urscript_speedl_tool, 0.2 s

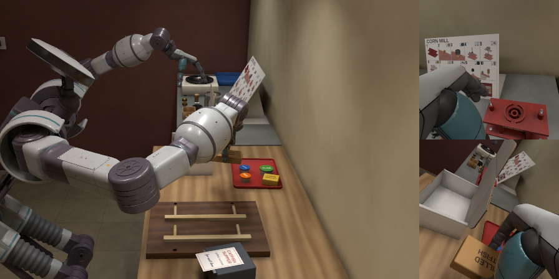R 81 704 1515, -2 100 5, 15 -5 99, 33, tips 22 21 153, 22 92 155, 9 56 78. L -69 620 2139, 21 94 -28, -81 1 -59, 119, tips 22 14 152, 30 -130 154, 6 -130 154. Base. Camera 866, 1 40 92, 100 -3 0

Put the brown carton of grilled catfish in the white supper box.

speedl(in_tool([0.200, -0.108, 0.004, -0.07, 0.02, 0.03]), a=5) # right
rq_move(217) # right
set_thumb([0.000, 0.000, 0.000]) # right
set_index([0.000, 0.000, 0.000]) # right
set_middle([0.000, 0.000, 0.000]) # right
speedl(in_tool([0.000, 0.000, 0.000, 0.00, 0.00, 0.00]), a=5) # left
rq_move(0) # left
set_thumb([0.000, 0.000, 0.000]) # left
set_index([0.000, 0.000, 0.000]) # left
set_middle([0.000, 0.000, 0.000]) # left
set_base([0.000, 0.000, 0.00])
